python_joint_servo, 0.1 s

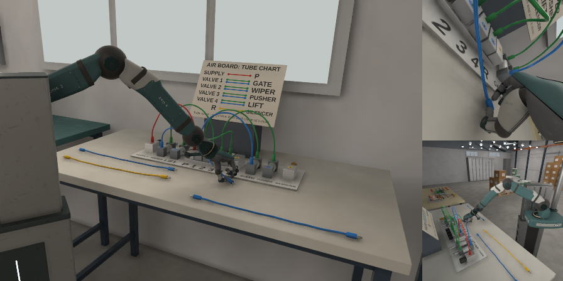R joints 100 56 83 -7 -30, -73 -699 11, -34 -18 -92, 23 -97 11, 10, tips 18 29 107, 18 64 108, 7 43 74. Torso joints 648. Base. Camera -981 -58 502, 82 -50 -29, -51 -86 4
arm.servo_j([1.753, 0.978, 1.447, -0.116, -0.523])
arm.gripper.move(0.010)
arm.move_thumb(0.018, 0.029, 0.107)
arm.move_index(0.018, 0.064, 0.108)
arm.move_middle(0.007, 0.043, 0.074)
torso.move(0.648)
base.move(0.000, 0.000, 0.000)

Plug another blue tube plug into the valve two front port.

arm.servo_j([1.753, 1.000, 1.445, -0.150, -0.525])
arm.move_index(0.019, 0.064, 0.108)
